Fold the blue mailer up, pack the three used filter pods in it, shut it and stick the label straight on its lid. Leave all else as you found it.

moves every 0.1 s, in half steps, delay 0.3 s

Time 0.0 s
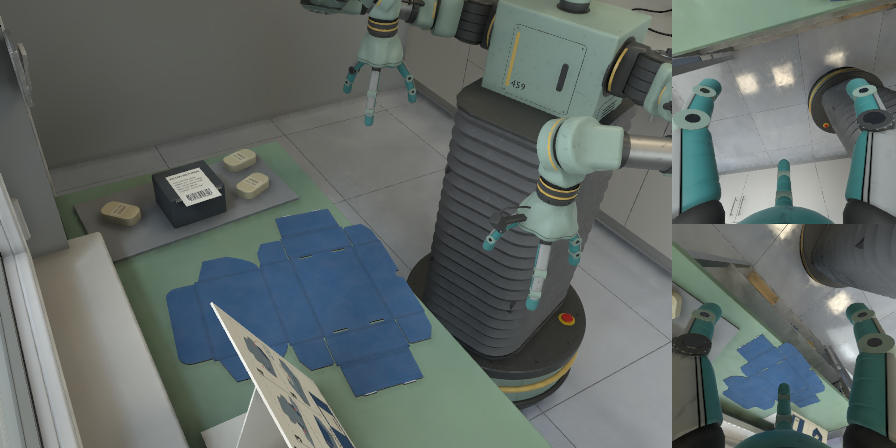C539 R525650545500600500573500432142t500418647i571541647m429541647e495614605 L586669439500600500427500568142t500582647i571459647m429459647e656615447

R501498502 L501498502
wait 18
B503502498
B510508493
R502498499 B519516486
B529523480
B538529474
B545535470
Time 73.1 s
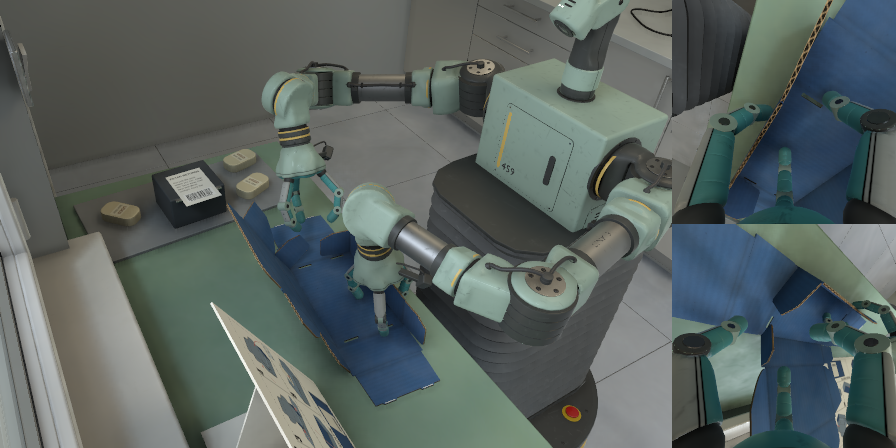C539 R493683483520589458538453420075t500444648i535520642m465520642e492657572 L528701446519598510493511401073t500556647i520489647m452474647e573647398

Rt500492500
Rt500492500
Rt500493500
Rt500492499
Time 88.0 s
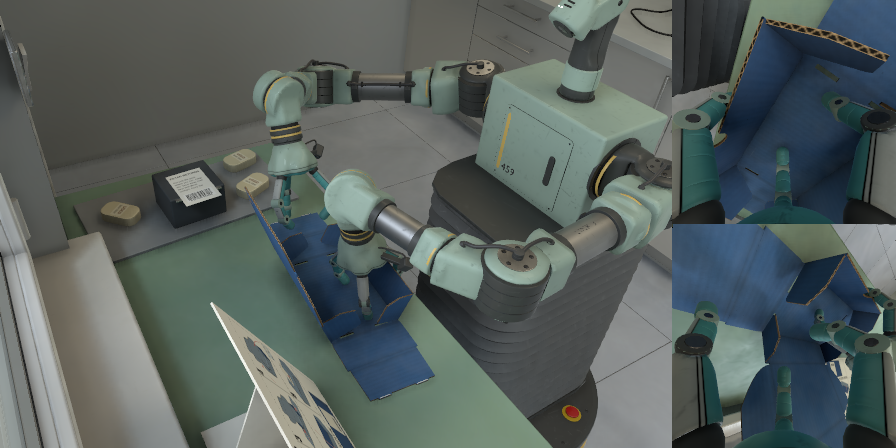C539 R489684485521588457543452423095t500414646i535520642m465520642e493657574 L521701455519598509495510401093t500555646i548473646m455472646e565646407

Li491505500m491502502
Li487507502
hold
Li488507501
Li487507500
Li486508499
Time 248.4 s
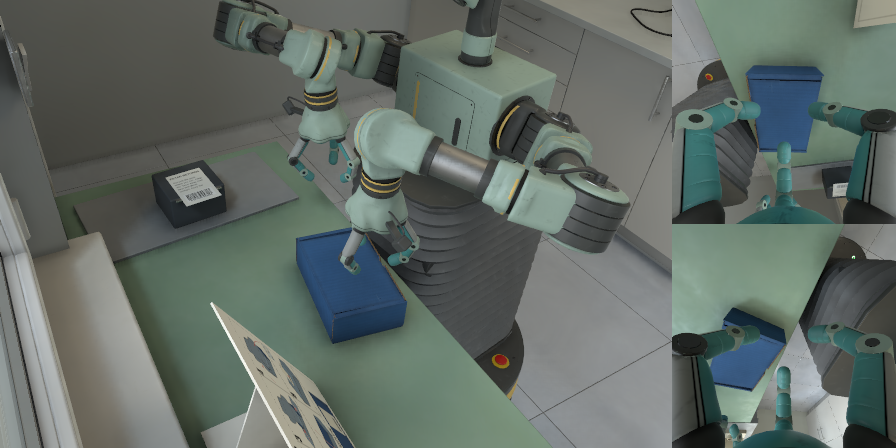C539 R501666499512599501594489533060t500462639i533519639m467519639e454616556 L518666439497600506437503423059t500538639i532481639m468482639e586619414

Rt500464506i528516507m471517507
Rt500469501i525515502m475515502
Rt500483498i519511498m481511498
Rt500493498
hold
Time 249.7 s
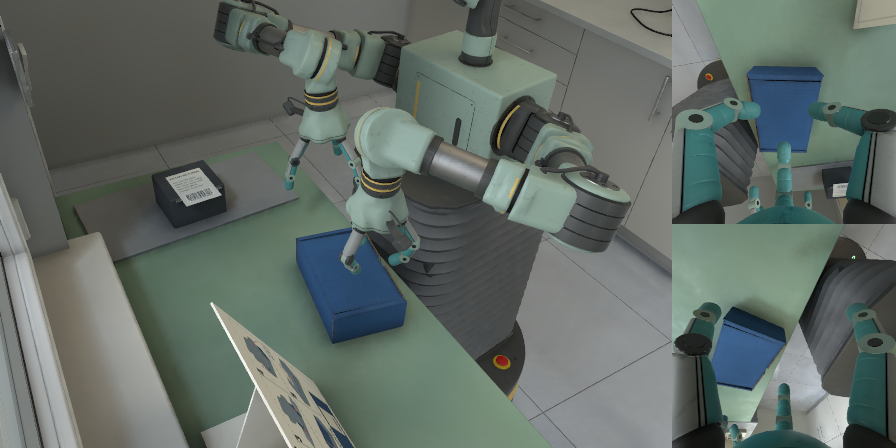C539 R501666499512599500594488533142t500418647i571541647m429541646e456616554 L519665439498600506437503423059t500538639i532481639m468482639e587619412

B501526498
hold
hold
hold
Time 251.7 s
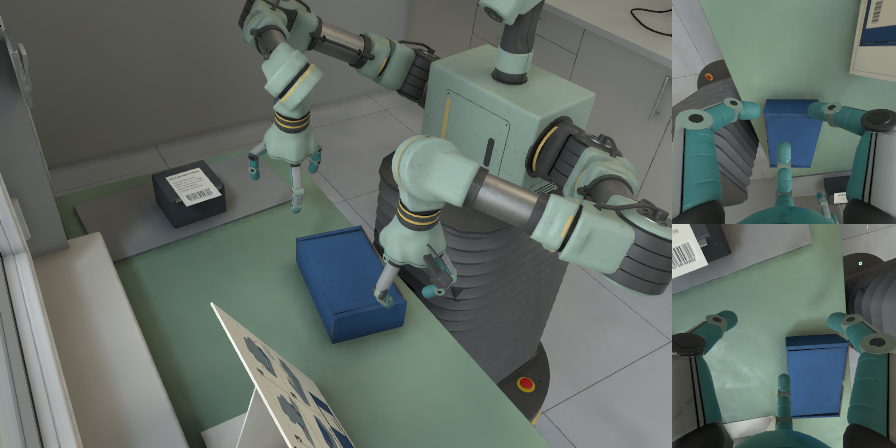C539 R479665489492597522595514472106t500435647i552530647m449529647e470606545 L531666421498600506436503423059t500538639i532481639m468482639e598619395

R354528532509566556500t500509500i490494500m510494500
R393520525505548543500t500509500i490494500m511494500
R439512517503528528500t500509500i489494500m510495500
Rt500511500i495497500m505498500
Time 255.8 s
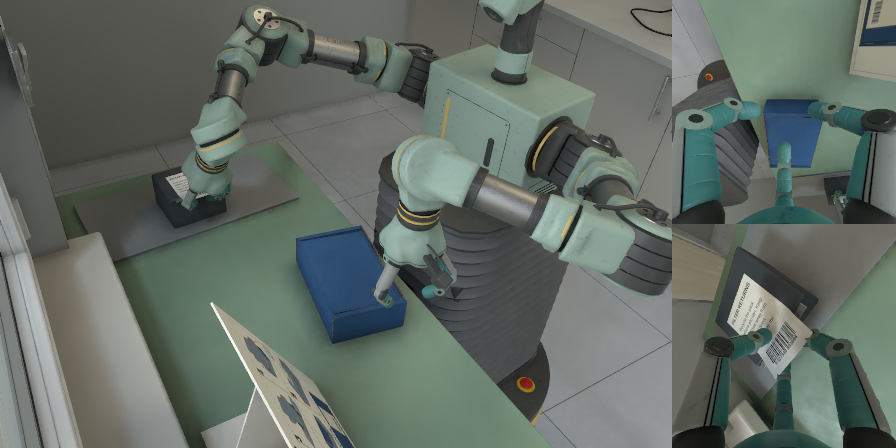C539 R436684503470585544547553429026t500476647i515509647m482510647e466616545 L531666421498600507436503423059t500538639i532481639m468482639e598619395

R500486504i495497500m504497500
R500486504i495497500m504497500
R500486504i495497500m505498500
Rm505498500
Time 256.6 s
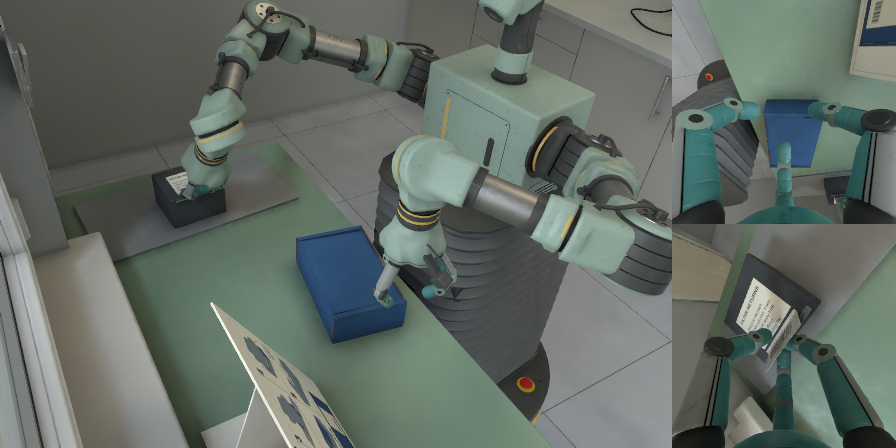C539 R436680504470585544547553429011t500476647i505503648m491505647e467614546 L531666421498600507436503423059t500538639i532481639m468482639e598619395

Rt500506500i498500499m504499499
Rt500504501
Rt500502501
Rt500504500
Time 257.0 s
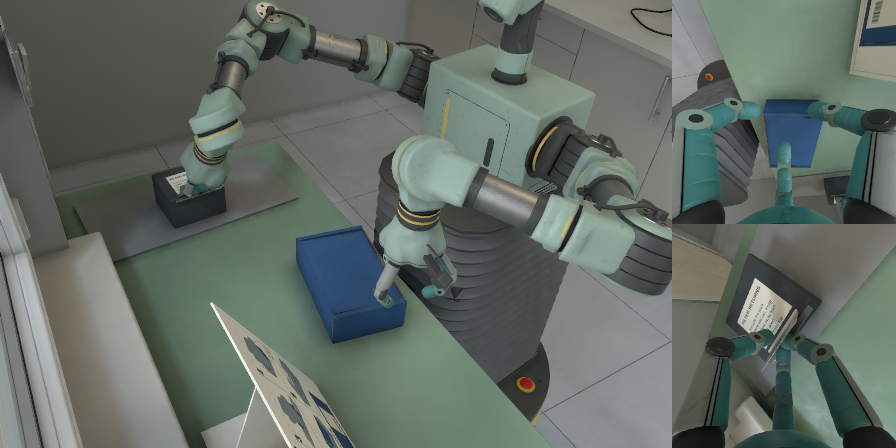C539 R436680504470585544547553429006t500480646i505500647m493502647e467614546 L531666421498600507436503423059t500538639i532481639m468482639e598619395

Rt500505500m503499499
R502494504t500505500
R501482506t500501500i495500498m504498498
R497468511t500505497i489495494m511494494
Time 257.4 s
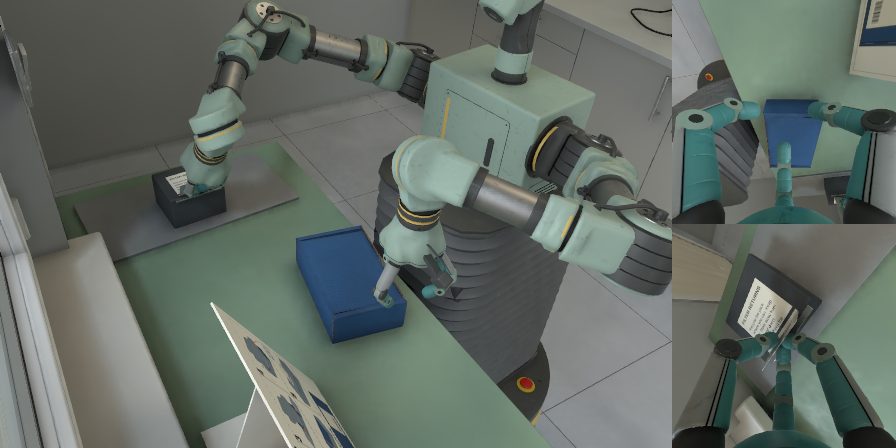C539 R436680504470585544547553429004t500484647i507501648m494503648e467614546 L531666421498600507436503423059t500538639i532481639m468482639e598619395

R494452514t500509494i483491489m517491489
R491444518t500512493i480490486m519490486
R489438522t500511494i481491487
R484432526m519491487
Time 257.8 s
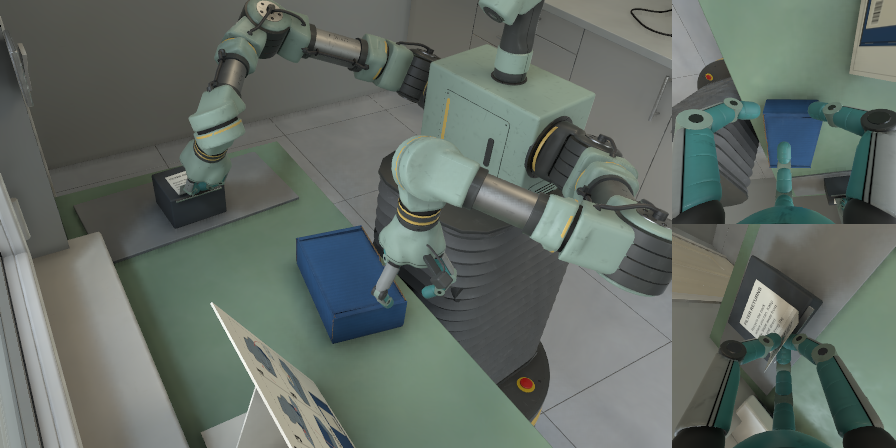C539 R436678504470585544547553430001t500488647i506502648m494503648e467613546 L530666421498600507436503423059t500538639i532481639m468482639e598619395

R482420530
R485410528500498500500
R514412509498486496500
R548422484496472493500
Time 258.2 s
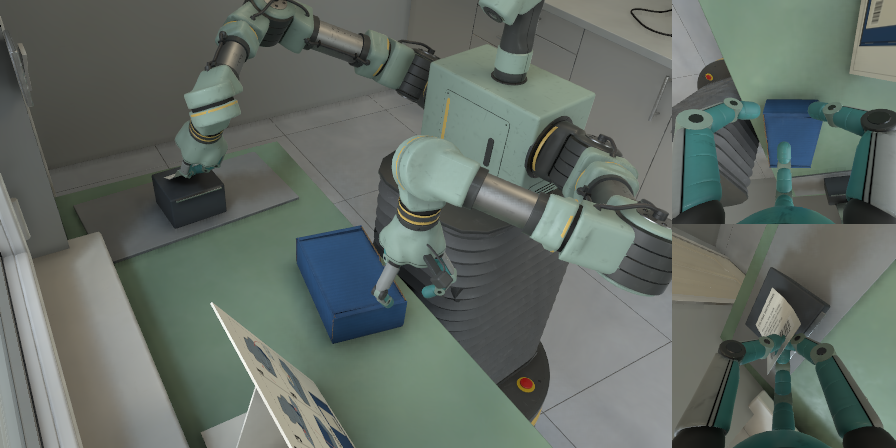C539 R434670507470585544547553429000t500489645i505500647m495501647e469607549 L531666421498600506436503423059t500538639i532481639m468482639e598619395

R586444452493456490500
R611466432492446489500
R627482419492440489500
R631492415493438490500
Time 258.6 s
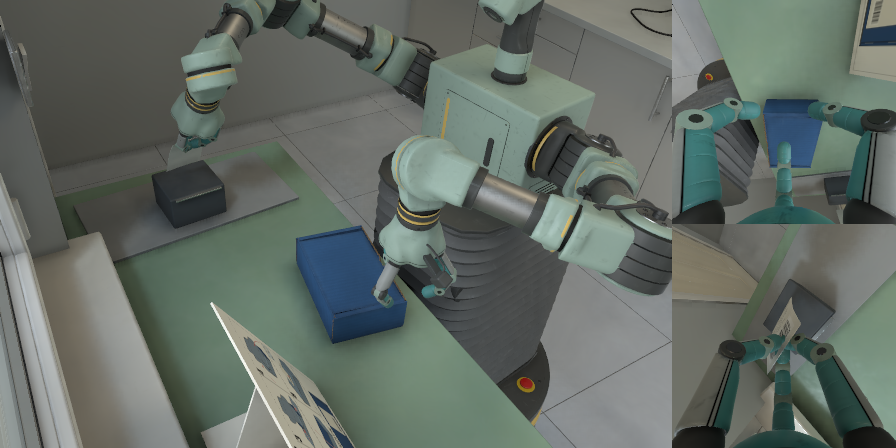C539 R434657509469586542551552432000t500489645i505500647m495501647e472599552 L530666421498600506436503423059t500538639i532481639m468482639e598619395

R633498414492436493500
R633504414493436495500
R633508414494436497500
R633512414496436500500
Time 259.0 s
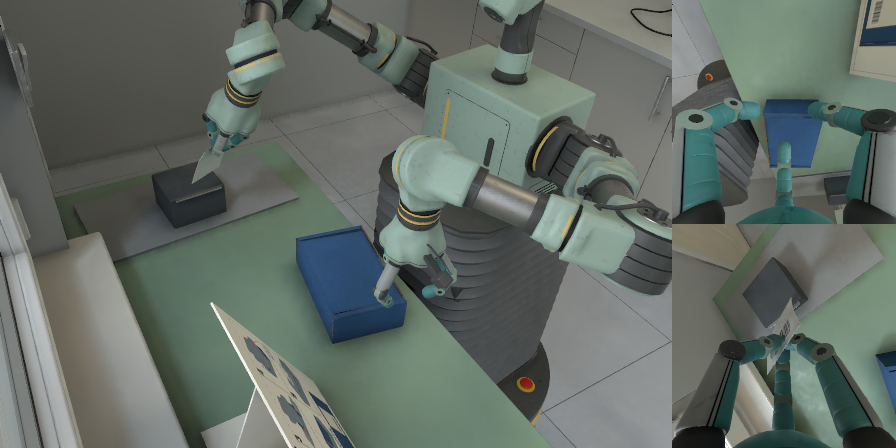C539 R449653499464589530570546446000t500489645i505500647m495501647e475595551 L531666421498600507436503423059t500538639i532481639m468482639e598619395

R634516416496436502500
R634522416497434506500
R632526416497436508500e531516409
R631528415498436510500
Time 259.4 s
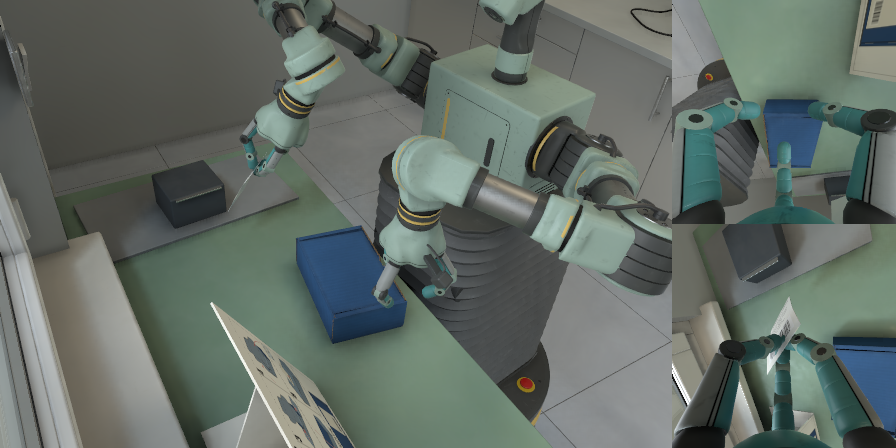C539 R469654484459590513585543471000t500489645i505500647m495501647e478595543 L531666421498600507436503423059t500538639i532481639m468482639e598619395

R630530416500438513500
R625530420499440514500
R592520442499456512500
R554512469
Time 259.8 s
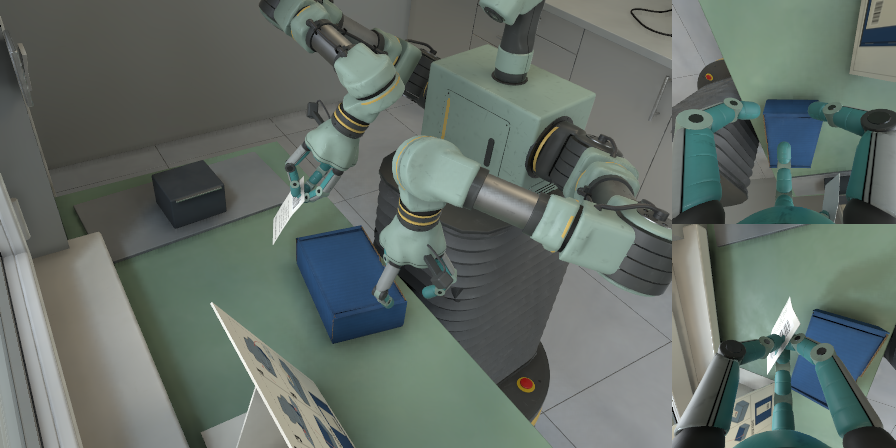C539 R492658469453588495588547505000t500489645i505500647m495501647e483596530 L531666421498600507436503423059t500538639i532481639m468482639e598619395

hold
R506500499
hold
hold
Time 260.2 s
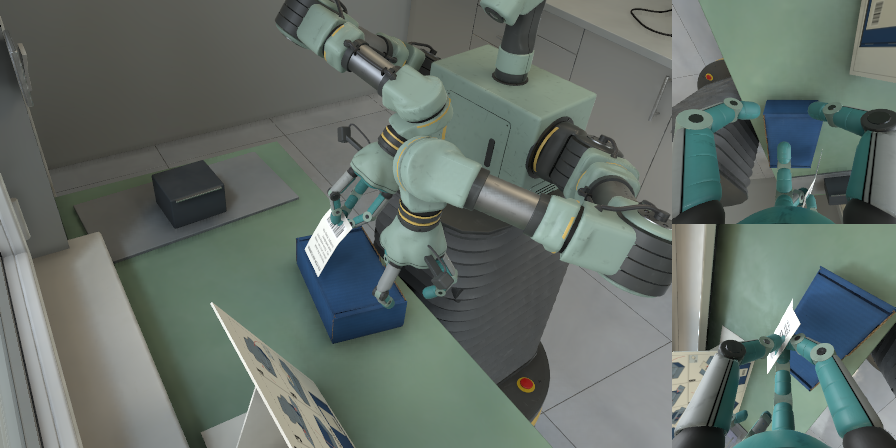C539 R508662457450585483580553528000t500489645i505500647m495501647e490596518 L531666421497600507436503423059t500538639i532481639m468482639e598619395

R507516505500502500500 L493504508500496500500
R512532510500506500500 L482512517497492499500
R520544512 L472518524497490499500
R528544515 L468520526496490497500
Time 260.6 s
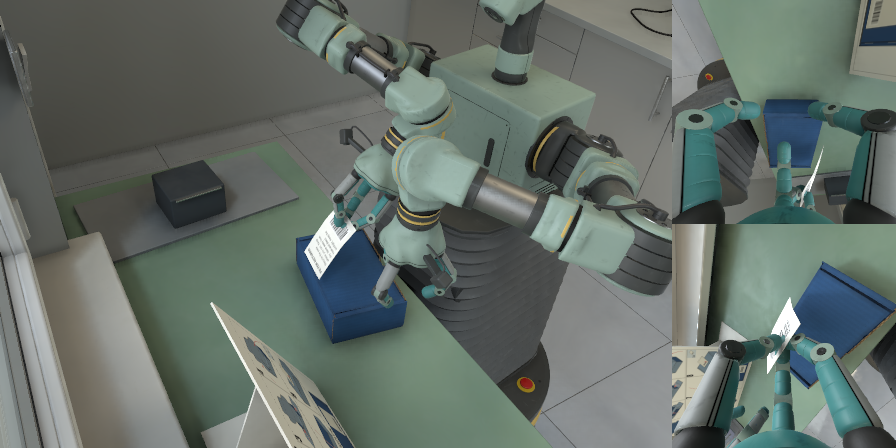C539 R509662457450585482580553529000t500489645i505500647m495501647e491597517 L531666421498600507436503423059t500538639i532481639m468482639e597619395

R535540515 L469520528496488497500
R540538515 L471522527496488497500
R538540516 L469522528497488499500
R534544514 L469522528497488499500
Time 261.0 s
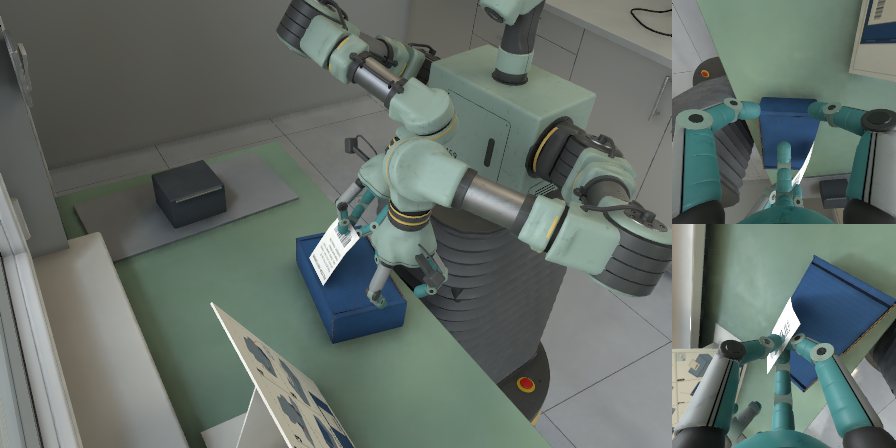C539 R511668458450585483581553527000t500489645i505500647m495501647e491599514 L527668424498600505439503421059t500538639i532481639m468482639e593620396

R529548512 L469522528497488499500
R523548510 L469522528497488499500
R515540508 L469520528497488499500
R513532507 L469520528497488499500
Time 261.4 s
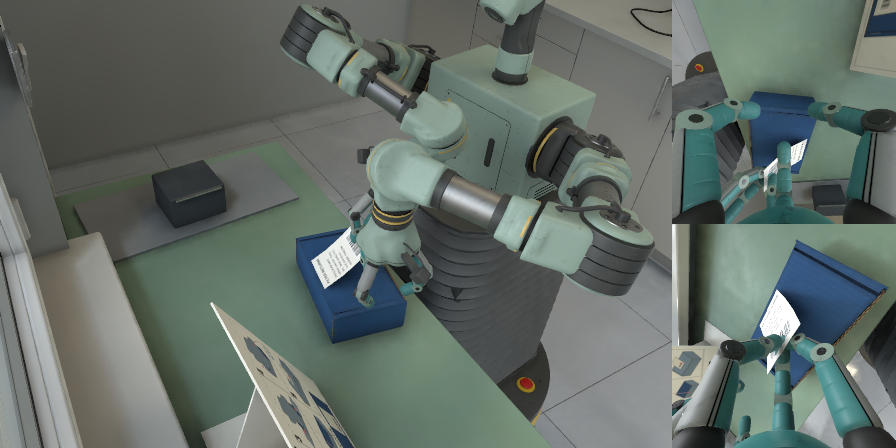C539 R517674460450585483580553527000t500489645i505500647m495501647e493603509 L523672427499600504444502417059t500538639i532481639m468482639e587622397

R507524505 L469522528497488499500
R505518504 L468522526497490499500
R505514504 L468522526496490500500
R502510504 L468522530497490499500
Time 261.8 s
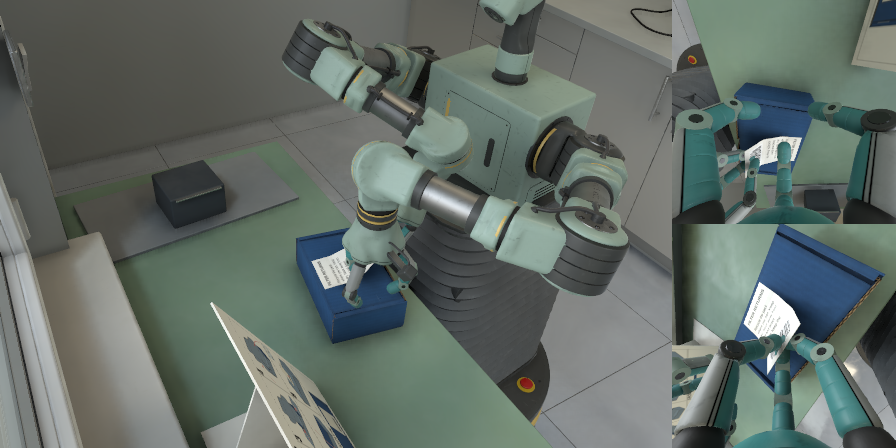C539 R520681461450585483581553527000t500489645i505500647m495501647e494607505 L518676431499600502450502413059t500538639i532481639m468482639e581623399

L473528544497492499500
L478534557
L484540563
L488542558
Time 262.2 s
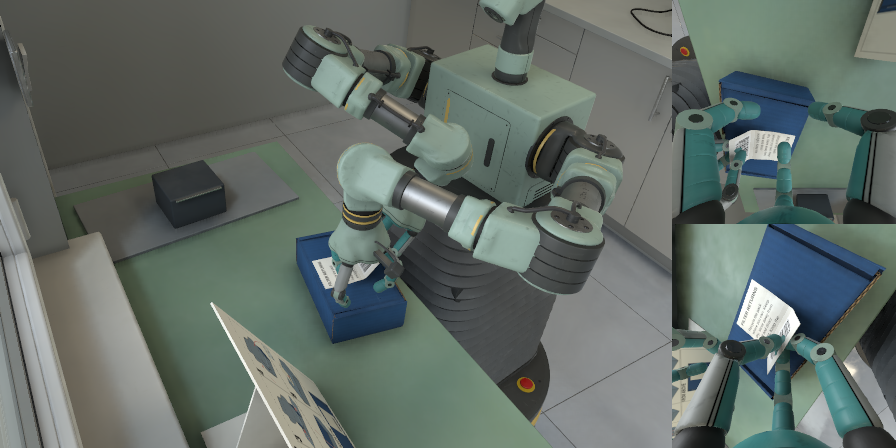C539 R521684461450585483581553527000t500489645i505500647m495501647e494609504 L513680435500600501455501411059t500538639i532481639m468482639e575625402

L492540540
L497536524
L499524512
hold
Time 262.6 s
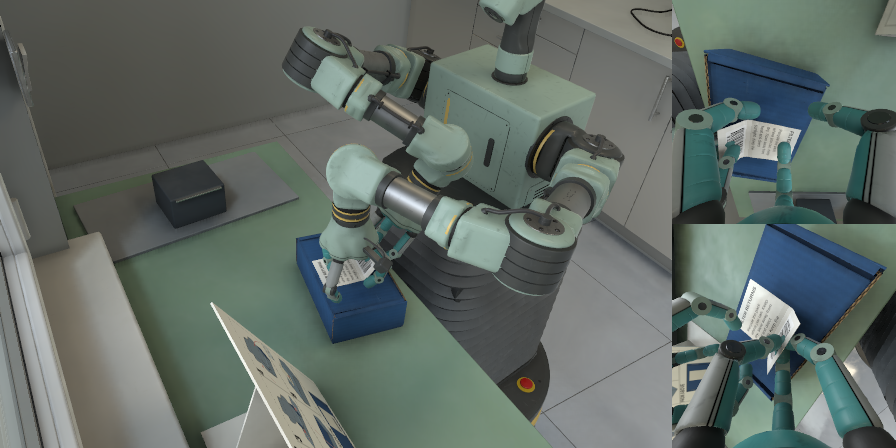C539 R521685461450585483581553527000t500489645i505500647m495501647e494610504 L510685442500600500457500410059t500538639i532481639m468482639e568629405

R501498502 Lt500499501
Lm498498501
hold
hold
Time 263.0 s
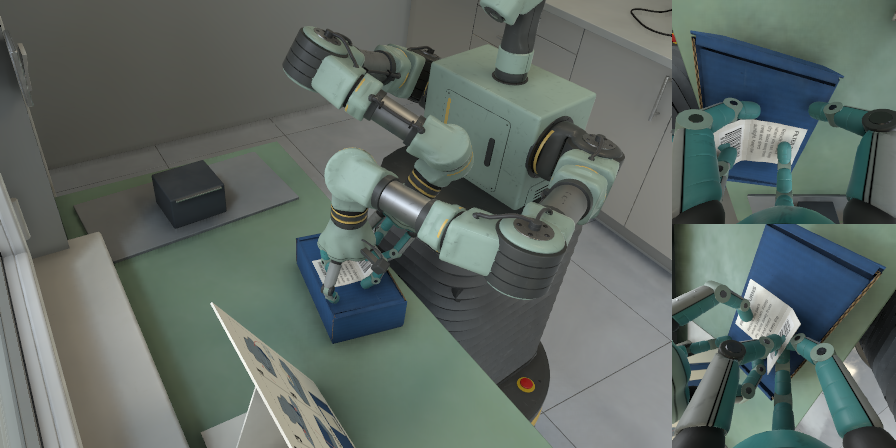C539 R521685461450585483581553527000t500489645i505500647m495501647e494610504 L509689446499600500457499410059t500539638i532481639m469482638e566632405

Rt500505498i490496495m510495495 Lm497498502
R500498504t500501500i499500500m501500500 Lt500498502
Rt500498500i501501500m499501500
Rt500497499i502501499m498501499 Lm496498502
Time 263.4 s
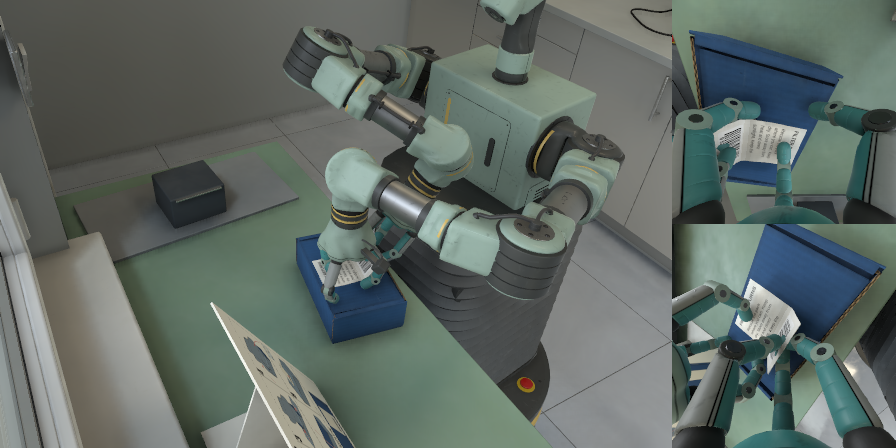C539 R521685461450585483581553527000t500489645i506500647m495501647e494610504 L509689446499600499457499410059t500538638i532481639m469482638e566632405

Rt500496500i504502500m497501499 Lm496498502
Rt500491500i511507499m491506499
Rt500486501i520513499m486509499
Rt500490501i522514500 Lm495498502
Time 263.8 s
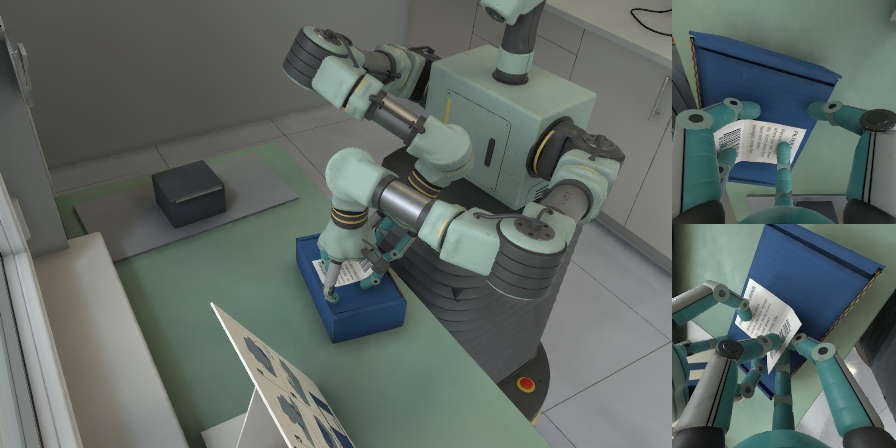C539 R521685461450585483581553527003t500486645i506501647m492503647e494610504 L509689445498600499457498410058t500538639i532481639m469481638e566632405

R505498504t500496501i518512500m492506500 Lm496499502
R509498504i511509500
R518498509i504504500
R523496510i495498501 Lm498500502
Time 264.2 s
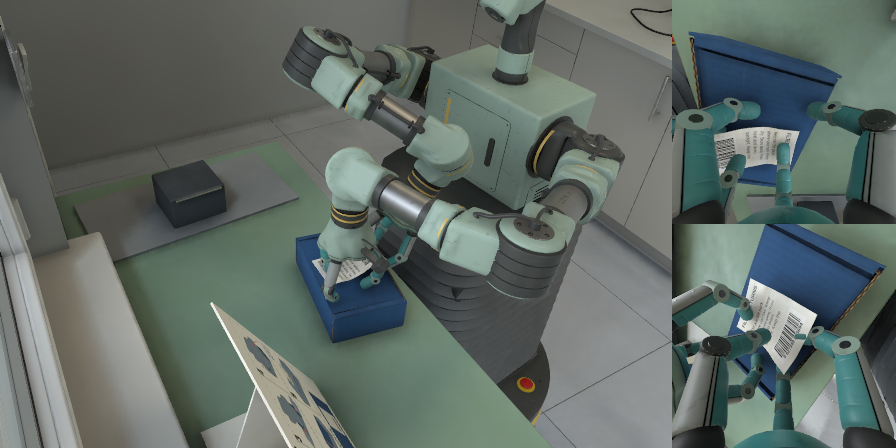C539 R521685461450585483581553527034t500474646i523512645m480510646e494610504 L509689446498600499457498410060t500537639i532481639m467480639e566632405

R530496514501498497500i492495501
R535494515503498492500
R541494517504500486500 Lt500500501m498500501
R546492519508500480500
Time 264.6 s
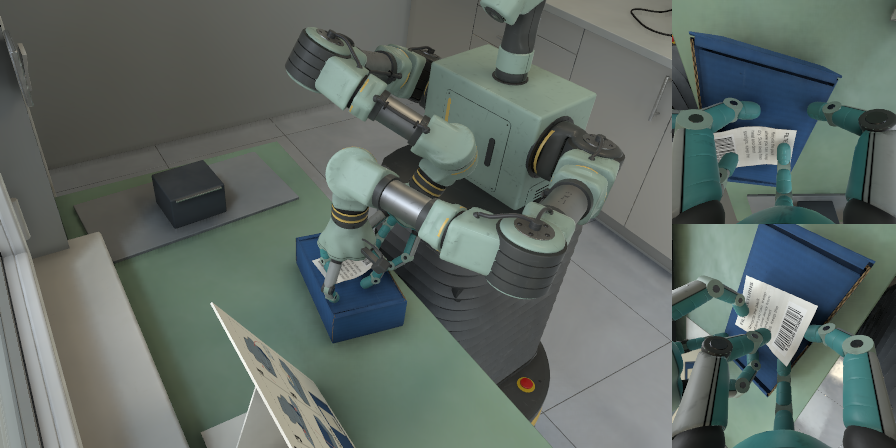C539 R523685462450585483581553527040t500475647i529517646m478512646e495610503 L509689446498600499457499410060t500537639i532481639m466480639e566632405

R549488519508500473500 Lm499500501
R549486519511500469500
R535488515508500476500 Lm499501501
hold
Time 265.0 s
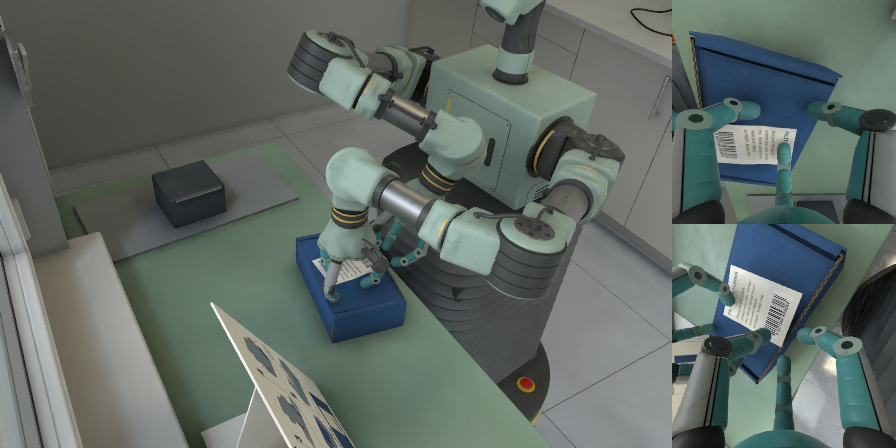C539 R529684464455588485583548528035t500475647i522513646m478512646e496610502 L509689446498600499457499410060t500537639i532481639m466481639e566632405

hold
Lm500501501
Lt500500501
hold
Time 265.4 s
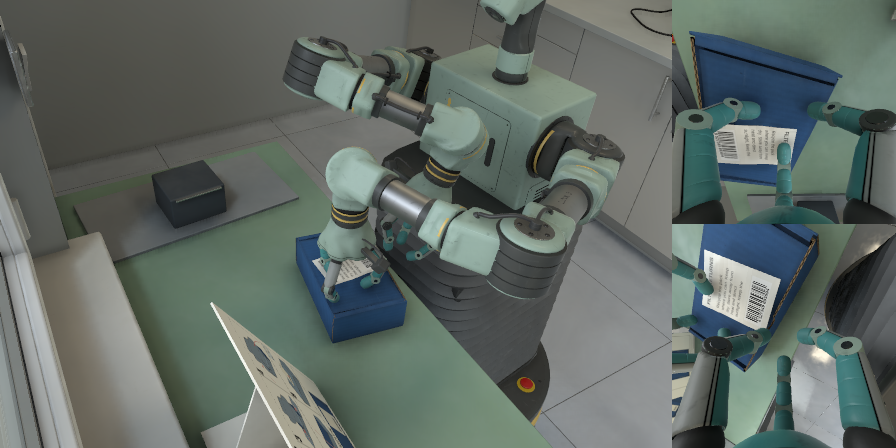C539 R536683467467594489589535530035t500475647i522513646m478513646e493613503 L509689446498600499457499410060t500537639i532481639m466481639e566632405

R496496505497500499500
R479492520484498495500 L502514504504500498500t500501500
R460488535469494489500 L501512502507500501500
R443486546460492485500 L503510501511500503500m501501500
R436488545460492485500 L503508501514502504500t500500501
R434494533472494490500 L503506501514502506500
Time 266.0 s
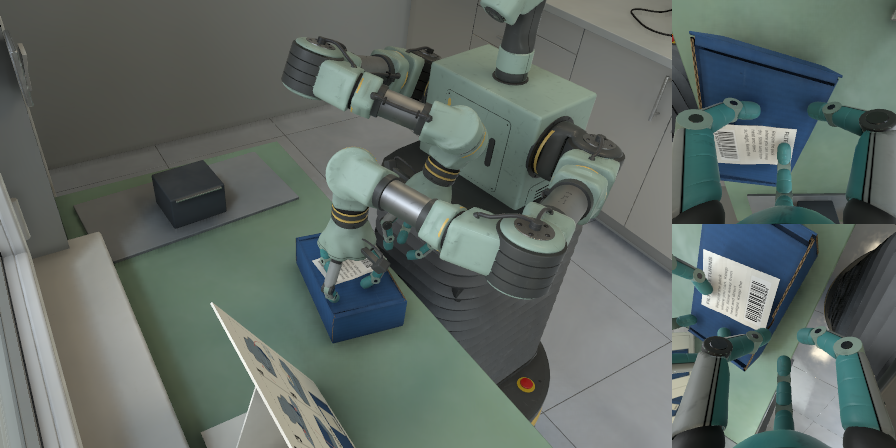C539 R536683467468594488589534530035t500475647i522513646m478513646e492614504 L509689446498600499457499410060t500537639i532481639m466481639e566632405

R435500518484498495500 L503506501514502506500t500500502
R437506509
R444510505497500499500
R459518504 Lt500501503
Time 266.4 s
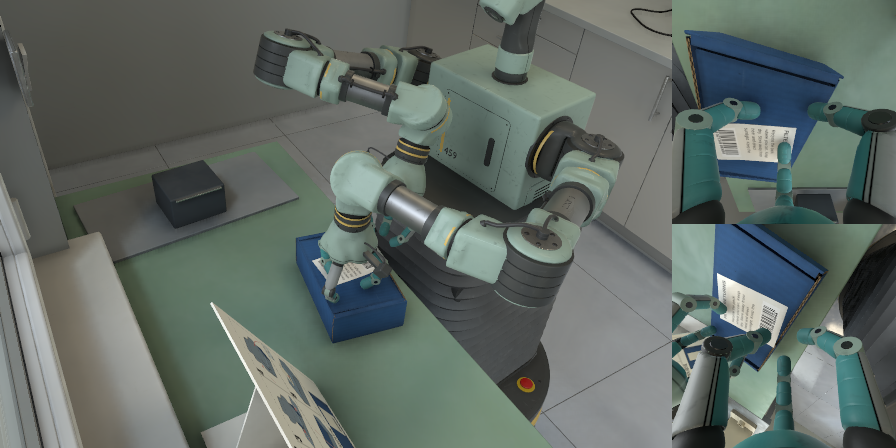C539 R526681473476591467591533526035t500475647i522513646m478513646e477617519 L509689446495600504457502410059t500537638i532481639m467481640e569634403

R477522503 L503508505t500502503
R492520502
hold
hold
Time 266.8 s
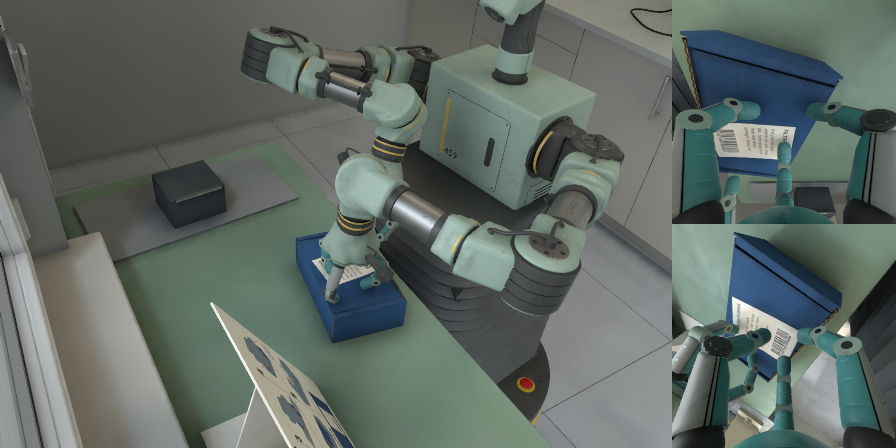C539 R517682474477591465591533526035t500475647i522513646m478513646e471620529 L509688445492599508457504410058t500536638i532481639m467482639e571635402

Lt500502502
hold
hold
R502498495
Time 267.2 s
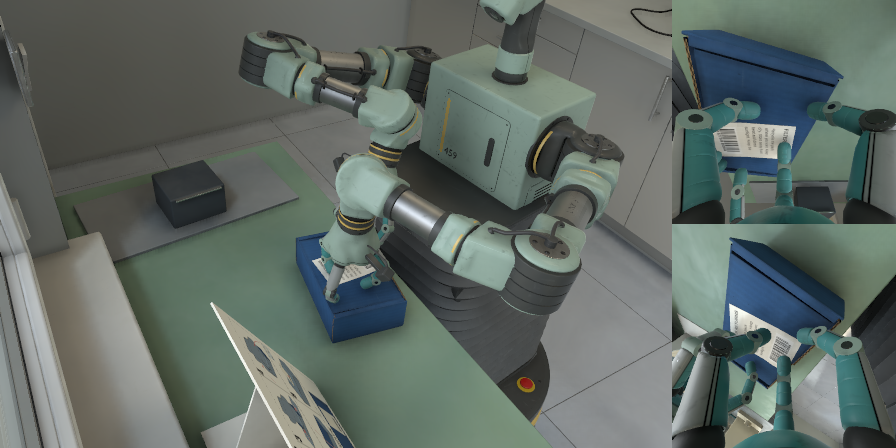C539 R516685474477591465591533526035t500475647i522513646m478513646e470622529 L509688445492599508457504410059t500537639i532481639m467482639e571635402

R502498487 Lt500502502
R503498485
R503500485
R504498486
R502498487
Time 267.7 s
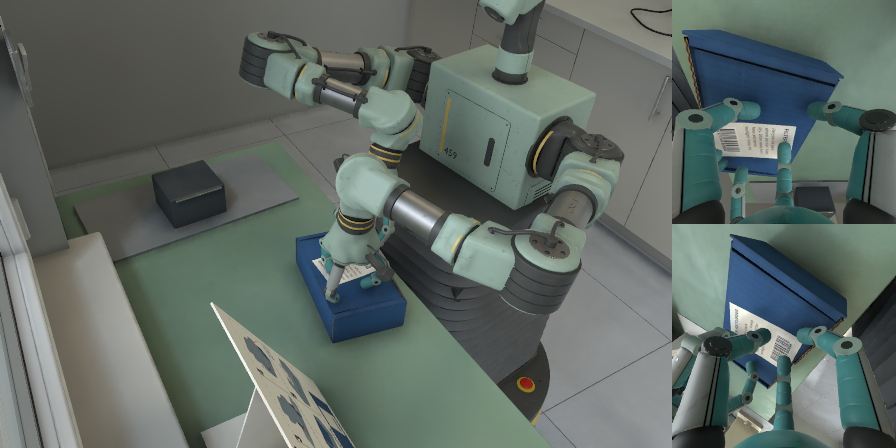C539 R516685473477591465591533526035t500475647i522513646m478513646e470622529 L509688446492599508457504410059t500537639i532481639m467482639e571635402

hold
hold
Lt500502501
Ri498499500
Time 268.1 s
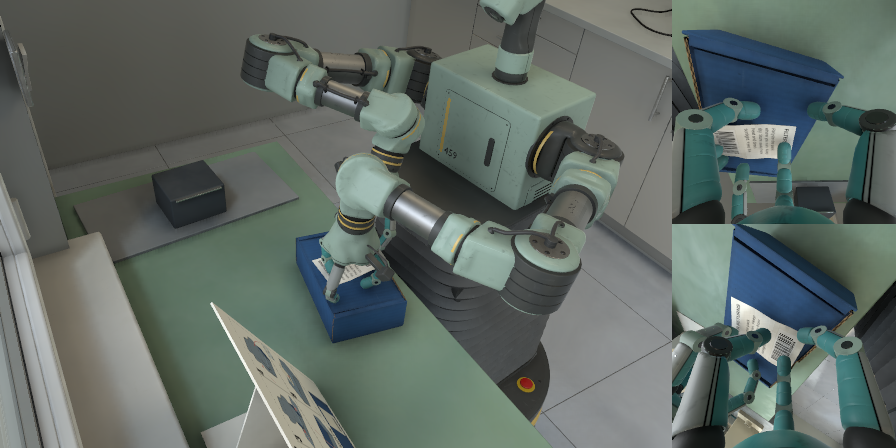C539 R517685470477591465591533526035t500475647i523513647m478513646e471622527 L509688446492599508457504410059t500537639i532481639m467482639e571635402

hold
Ri497499500
hold
R504492507
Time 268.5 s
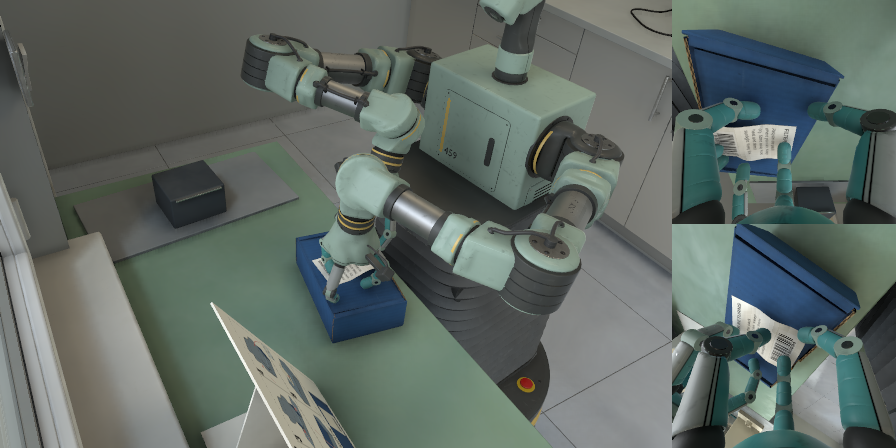C539 R517685470477591465591533526035t500475647i523513647m478512646e471622526 L509688446492599508457504410059t500537639i532481639m467482639e571635402

R510484515i497499499
R525476516501498506500i497499499
R541470513506494515500
R555480498518486538500i498502499
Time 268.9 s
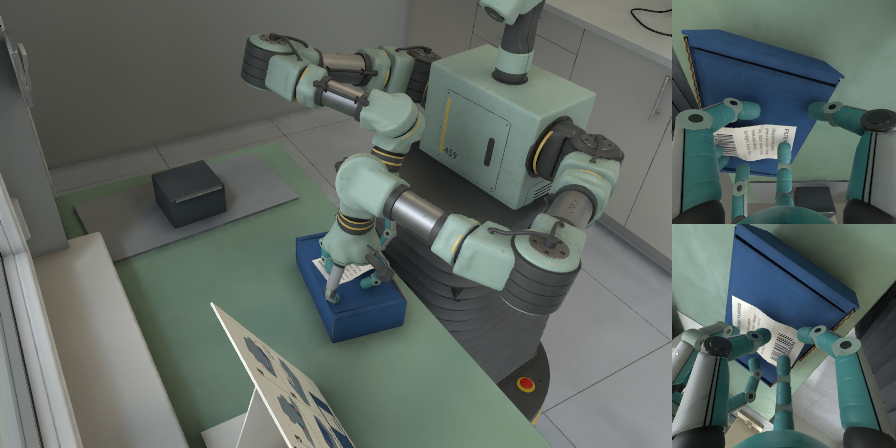C539 R517685470477591465591533526035t500475647i523513647m478512646e471622527 L509688446492599508457504410059t500537639i532481639m467482639e571635402

R561494486530480557500i500503500 Lt500503503
R548502484528482553500i502505501
Ri503506501 Lt500505503
Ri503504501 Lt500506503
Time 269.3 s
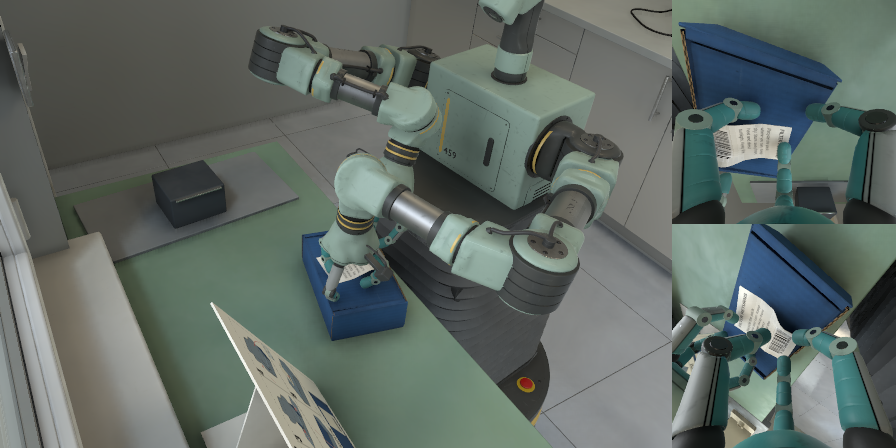C539 R522681471469589467586541531031t500475647i518509645m478512646e476616521 L509688446493599508457504410057t500535638i532481639m467482639e571636402

hold
Ri501499501 Lt500506503
Lt500507503
Lt500507502
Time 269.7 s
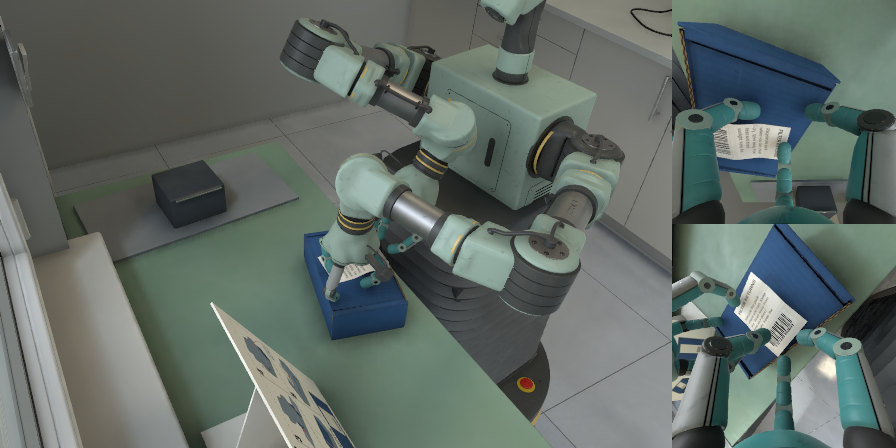C539 R527682470454585474574553541034t500475647i521514646m478512646e492607507 L509688446492599508456504410057t500534638i532481639m467482639e571636402

R499498498i500499500 L499508498 B499500500
R495498496 L494508494t500507502 B496500500
R491498491 L490508489 B493499500
R486498487 L487508484t500507503 B490499500
R480498483 L483508482 B488499500
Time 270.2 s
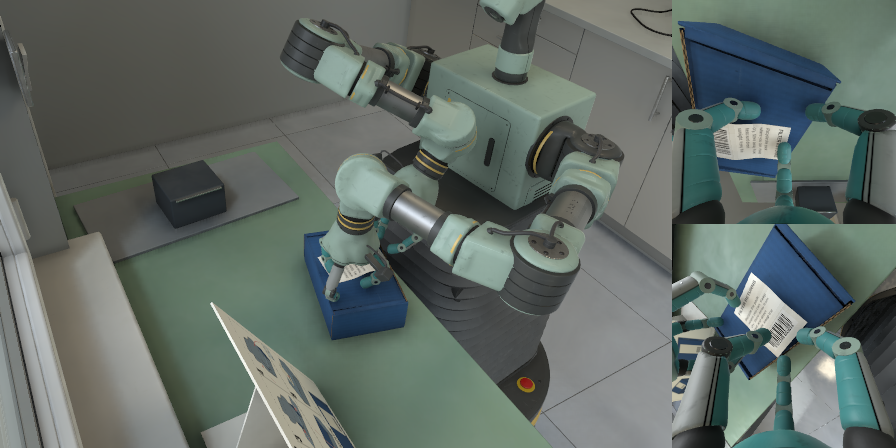C539 R527682470454585474574553541034t500475647i521513647m478512646e493607507 L509688446492599508456504410057t500535638i532481639m467482639e571636402

R475498479 L481508476 B486499500
R474498476 L477508474t500505502 B485498500
R473498474 L476508472t500504502 B485498500
R473498474 L476510472t500503502 B485498500
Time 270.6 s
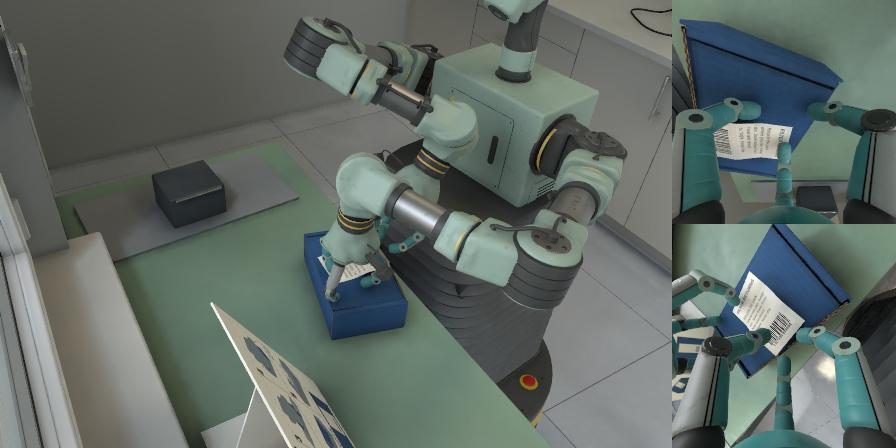C539 R528682470454585474574553541034t500475647i522513647m478512646e495607510 L509688447492599508456504410059t500537638i532482639m467482639e573635405

R473498474 L477510474t500502502 B486499500
R476498476 L480510475 B487499500
R477498478 L483510477t500501502 B489499500
R482498483 L488510481 B491499500
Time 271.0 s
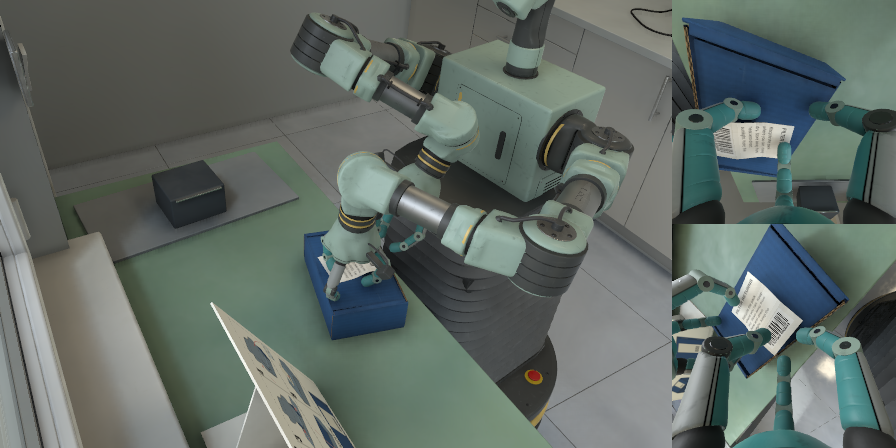C539 R528682471454585474574553541034t500475647i522513647m478512646e497608516 L509688447492599508456504410060t500539638i532481639m467482639e576635410

R486498487 L491508487 B494499500
hold
L500508496t500502502
hold
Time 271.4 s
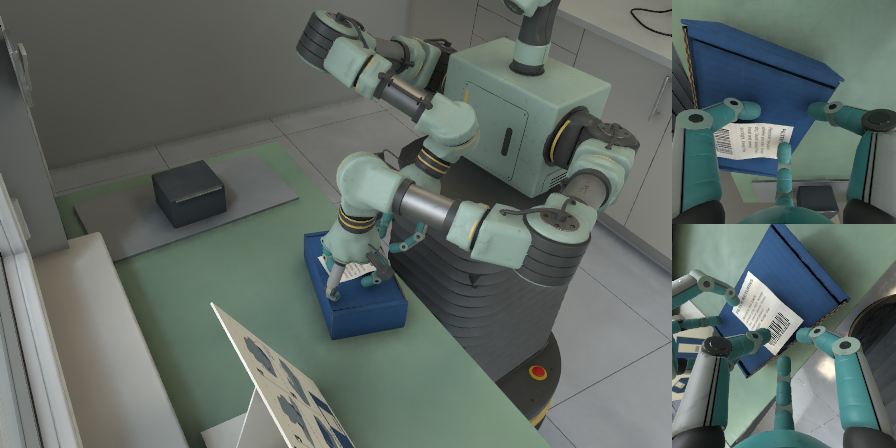C539 R528682471454585474574553541034t500475647i522513647m478512646e499609521 L509688447492599508456504410059t500537638i532481639m467482639e578635414

hold
hold
R490496512502474499500 L501498502500500500500
R480494522501446497500 Lt500505503
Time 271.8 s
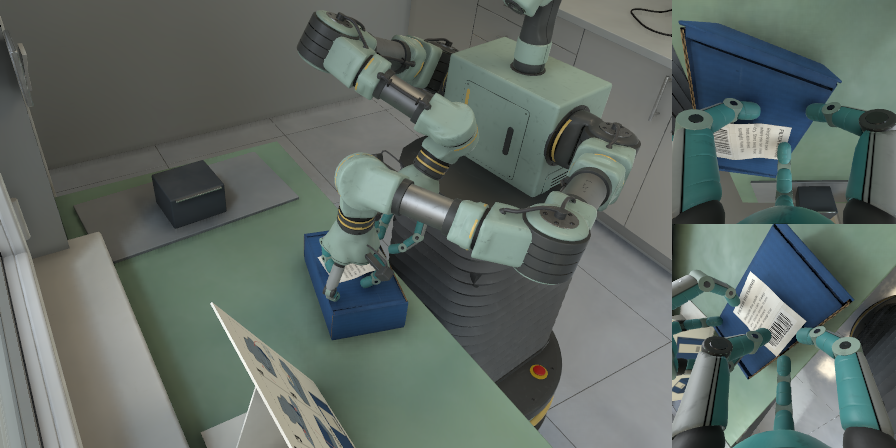C539 R527682470454585474574553541034t500475647i522513647m478512646e499609521 L509688446493599508456504410057t500535638i532481639m467482639e578634415

R471494531501424497500
R470494534500414500500
R473498530500412500500 Lt500505502
R475502522500410500500 Lt500505501
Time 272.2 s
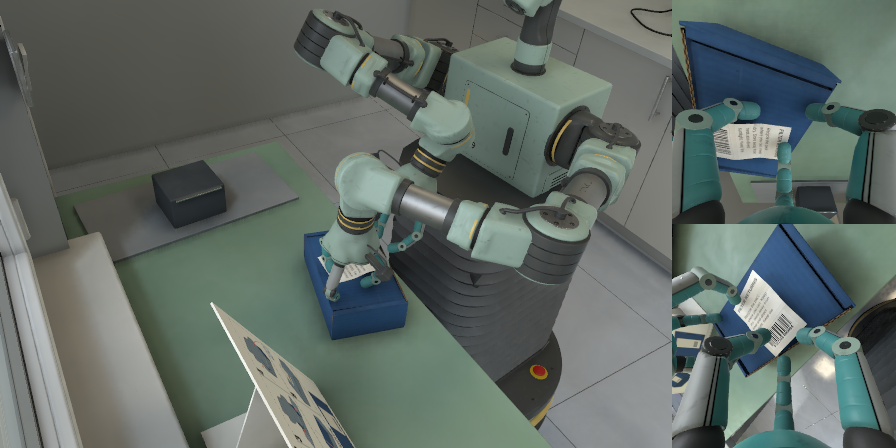C539 R526682471457585470570552549034t500475647i522513647m478512646e496609525 L509688446492599508456504410058t500535638i532481639m467482639e578634415

R476506515499412498500
R478510509496418497500
R482516505494438494500
R488518499495460491500 Lt500503501
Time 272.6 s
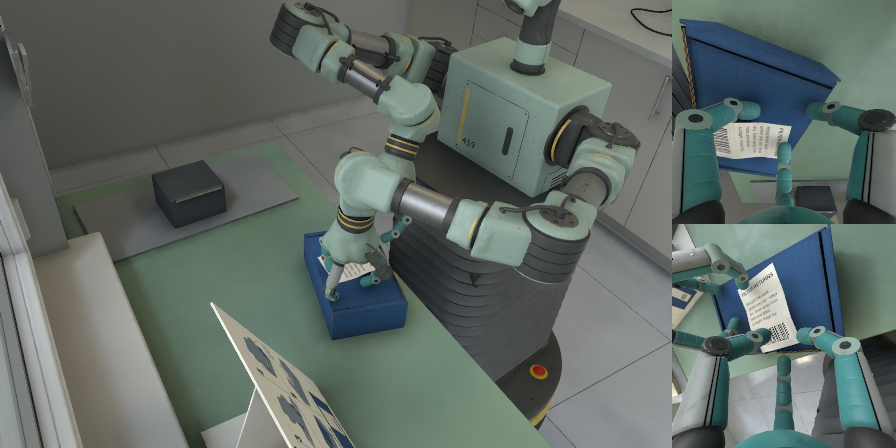C539 R522681474472585456545552573034t500475647i522513647m478512646e484613543 L509688446492599508457504410058t500536639i532481639m467482639e578634415

R494514497
hold
hold
Lt500502501
